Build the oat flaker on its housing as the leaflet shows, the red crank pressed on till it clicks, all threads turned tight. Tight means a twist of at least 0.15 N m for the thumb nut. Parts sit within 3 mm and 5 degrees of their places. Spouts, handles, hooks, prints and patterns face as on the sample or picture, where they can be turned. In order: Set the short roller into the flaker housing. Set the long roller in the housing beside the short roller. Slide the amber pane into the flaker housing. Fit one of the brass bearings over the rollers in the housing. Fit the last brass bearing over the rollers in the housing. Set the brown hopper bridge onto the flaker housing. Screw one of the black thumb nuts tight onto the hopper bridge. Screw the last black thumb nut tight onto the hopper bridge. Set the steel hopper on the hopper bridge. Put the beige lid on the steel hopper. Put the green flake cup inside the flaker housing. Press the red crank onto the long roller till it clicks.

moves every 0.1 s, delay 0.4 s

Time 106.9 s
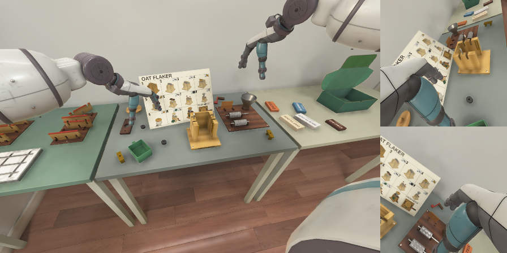C541 R570562410502600500473500596119t521486652i530630654m506630655e654516299 L452594375500600500435500424119t522514652i530370654m506370654e368533264 E470541

R506535496500503500500e504504495
R505531495500503501500e503504496
R504526495e503504496
R503520495500502501500e502503497
R502515496e502504498
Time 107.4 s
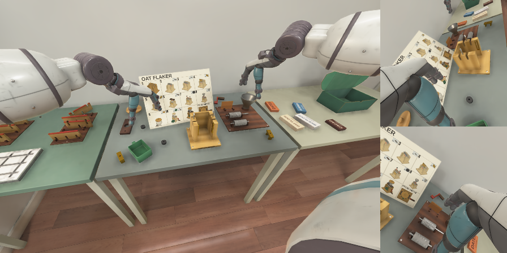C541 R575583409501600500481500598119t521486652i530630654m506630655e656520297 L452595375500600500435500424119t522514652i530370654m506370654e368533264 E470541

R501509498
hold
hold
R500500500
hold
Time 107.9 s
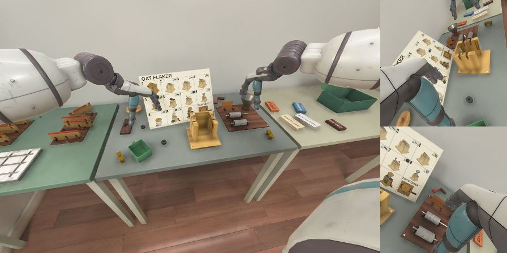C541 R576593407500600500484500599119t521486652i530630654m506630655e657522296 L452594376500600500435500424119t522514652i530370654m506370654e368533265 E470541

Rt500501500i500499500m500499500 Li500501500m500501500
R500502500t500504501i500496501m500496500 Lt500496501i500504501m500504500
R500506500501500500500t500507501i500493501m500493500 L501502498499501500500t500493501i500507501m500508500
R499508501t500509501i500491501m500490500 Lt500490501i500509501m500510500
R499508501501500500500t500510500i500490500m500489500 Lt500490500i500510500m500510500
R500510501501501500500t500510500i500491500m500489500 Lt500490500i500509500m500510500
R500514502502501500500t500510500i500491500m500490500 Lt500490500i500509500m500510500
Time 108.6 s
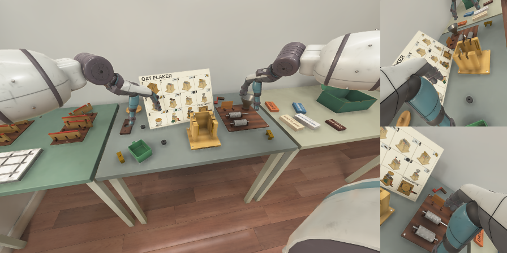C541 R576594407500600500484500599117t521489653i530627654m506628654e657522296 L452595375500600500435500424118t522511653i530373654m506373654e368534265 E470541

R499518502503500501500t500510500i500490500m500490500 Lt500490500i500510500m500511500
R499520502503500501500t500511500i500490500m500489500 Lt500489500i500511500m500511500
R499521502503500500500t500511500i500490500m500489500 Lt500489500i500510500m500511500
R499522503502500500500t500507500i500497500m500498500 Lt500490500i500510500m500511500
R499522503503500500500t500498500m500499500 Lt500490500i500510500m500506500
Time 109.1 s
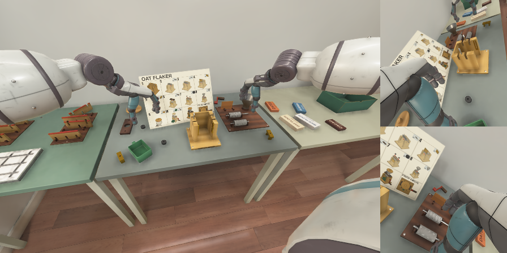C541 R576600407500600503485497599085t522505653i530610655m506611654e657523297 L452595375500600499435499424085t522495653i530390655m506389654e368534265 E470541

R500522503503501501500t500499500i500498500m500497500 Li500505500m500505500
R500522502503501501500t500502500m500499500 Lt500498500i500503500m500504500
R500521502502500500500t501524497i500485498m500493499 Lt500502500i500502500m500501500
R499519502502500500500t500501500i500498500m500499500 Lt500491498i500509498m500503499
R499517502t500497500m500499500 Lt500499500i500501500m500501500
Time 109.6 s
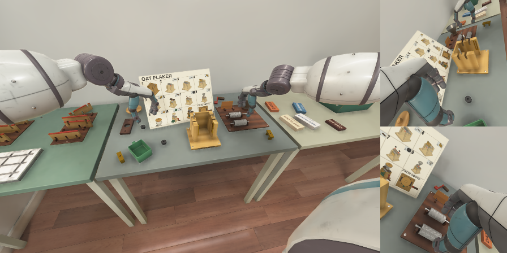C541 R576612409499600508485492598066t522515653i530601655m506601654e656526299 L452595375500600499435499424053t522479653i530406655m506404654e368534265 E470541

R499516502501500500500t499491501 Li500497500
R500514502501500500500i500502500m500501500 Lt499503501i500496501
R500511501
R500507501
R500505501
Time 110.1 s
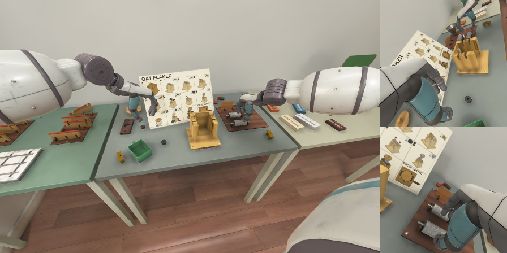C541 R575622410499599511485489598056t522520653i530596655m506597654e655531301 L452595375500600499435499424044t522474653i530411654m506408654e368534265 E470541

R500505501
hold
hold
hold
R500504500t500503500i500497500m500498500
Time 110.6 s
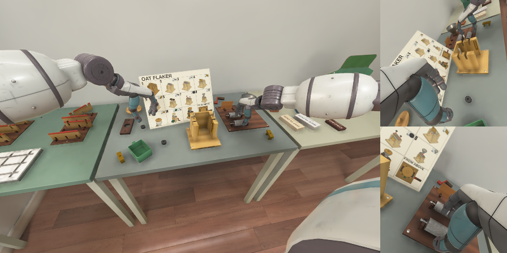C541 R575627411499599512485488598059t521518653i530597655m506598654e655533302 L452595375500600499435499424048t521476653i530408655m506408654e368534265 E470541

R501508500t500506500i500495500m500495500
R501514501500501500500i500495500
R500518502t500505500i500494500m500495500
R499518502t500504500i500494500m500495500
R500513502t500504500i500494500m500495500
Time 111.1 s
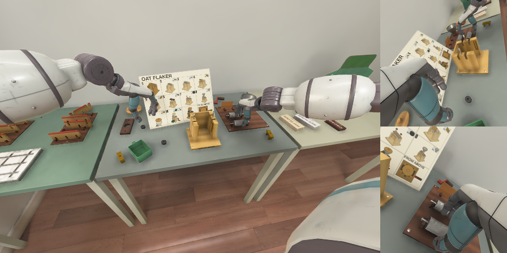C541 R576629411499599512485488598054t521521653i530595655m506596654e655534303 L452595375500600499435499424048t521476653i530408655m506408654e368534265 E470541

R500507501t500504500i500494500m500495500
Rt500504500i500494500m500495500
R500502500t500505500i500499500m500495500
Rt500505500m500501500
Rt500505500m500502500
